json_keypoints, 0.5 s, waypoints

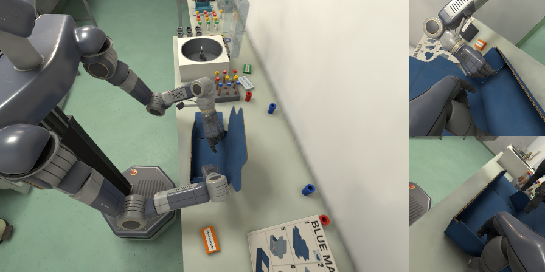R 485 -101 25, 1 -2 -100, -20 98 -2, 20, tips 15 23 124, 15 68 125, 6 48 64, -10 42 61, -21 40 56. L 504 47 123, 20 4 -98, -17 98 1, 61, tips 15 4 124, 15 -99 125, 6 -44 74, -10 -40 66, -22 -39 60. Base. Camera 486 -424 838, -2 57 -82, 100 3 0
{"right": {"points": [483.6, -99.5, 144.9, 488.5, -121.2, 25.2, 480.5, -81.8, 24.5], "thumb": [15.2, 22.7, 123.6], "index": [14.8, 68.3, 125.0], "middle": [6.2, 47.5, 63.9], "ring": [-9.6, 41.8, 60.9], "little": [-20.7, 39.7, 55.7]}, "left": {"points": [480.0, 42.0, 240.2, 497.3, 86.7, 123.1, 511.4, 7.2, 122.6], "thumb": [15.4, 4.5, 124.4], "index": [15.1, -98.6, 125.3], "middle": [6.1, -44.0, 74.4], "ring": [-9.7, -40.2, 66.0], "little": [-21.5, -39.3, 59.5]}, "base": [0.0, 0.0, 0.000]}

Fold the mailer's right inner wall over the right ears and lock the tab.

{"right": {"points": [482.9, -95.7, 145.4, 486.2, -110.2, 25.6, 481.2, -85.5, 25.2], "thumb": [16.0, 35.4, 120.7], "index": [15.6, 63.6, 124.7], "middle": [6.2, 47.4, 64.5], "ring": [-9.4, 41.6, 60.2], "little": [-20.9, 39.7, 55.3]}, "left": {"points": [479.2, 46.6, 240.4, 496.6, 90.5, 123.0, 510.7, 11.4, 123.0], "thumb": [15.5, 4.6, 124.4], "index": [15.1, -98.8, 125.3], "middle": [6.1, -44.0, 74.5], "ring": [-9.8, -40.4, 66.0], "little": [-21.2, -39.4, 60.1]}, "base": [-0.2, 2.1, -0.001]}
